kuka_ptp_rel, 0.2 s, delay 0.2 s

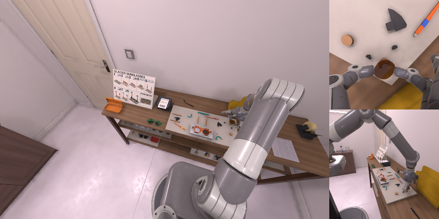R joints 17 53 -6 85 -2 47 -73, 649 -220 48, 3 2 -100, 84 54 3, 39, tips 0 -32 158, 30 108 169, 0 30 160, -30 108 169. Torso joints 857. Base. Camera 11 179 869, 58 18 -80, 30 -96 0

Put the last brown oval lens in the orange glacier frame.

PTP_REL {A1 -1.95, A2 -4.01, A3 -0.06, A4 5.25, A5 0.27, A6 -1.47, A7 1.97}
GRIP(25.0)
